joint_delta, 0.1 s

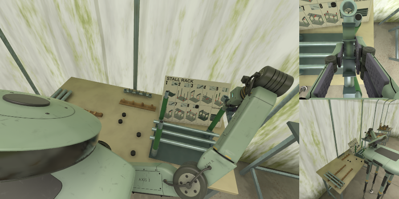R joints 81 111 -51 60 -77 108 -21, 658 -390 346, 44 9 -89, 24 -97 2, 20. Torso joints 568. Base. Camera 100 -236 781, 67 27 -70, 45 -89 9

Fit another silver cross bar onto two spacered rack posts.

R497502497487497501489480 B500500500
